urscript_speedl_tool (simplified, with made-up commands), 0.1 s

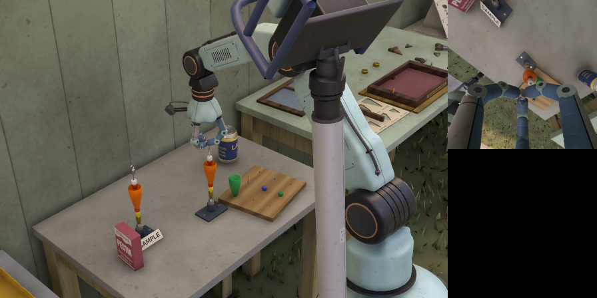R -68 871 1449, 0 100 0, 46 0 89, 9, tips 0 -13 131, 11 6 132, -10 6 133. Base. Camera 1119, -1 52 85, 100 2 0

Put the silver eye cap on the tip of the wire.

speedl(in_tool([0.013, 0.057, -0.008, 0.00, -0.01, 0.72]), a=5)
rq_move(255)
set_thumb([0.000, 0.000, 0.000])
set_index([0.000, 0.000, 0.000])
set_middle([0.000, 0.000, 0.000])
set_base([0.000, 0.000, 0.00])
